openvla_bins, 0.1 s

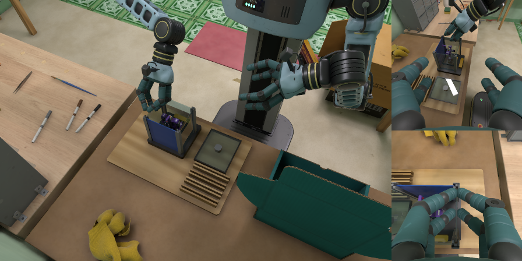R -133 -71 896, -28 91 31, -89 -36 27, 0, tips 18 -6 130, 19 7 130, -19 7 130, -19 -9 131. L 139 -111 762, -84 7 54, 27 -81 52, 83, tips 19 50 131, 19 -50 131, -19 -50 131, -19 50 131. Base. Camera 870, -3 -54 -84

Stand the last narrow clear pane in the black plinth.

128 128 128 128 128 128 5 128 125 128 128 132 128 128 132 129 128 125 129 128 128 128 128 128 128 191 128 128 128 128 128 128 128 128 128 128 128 128 128 128 128
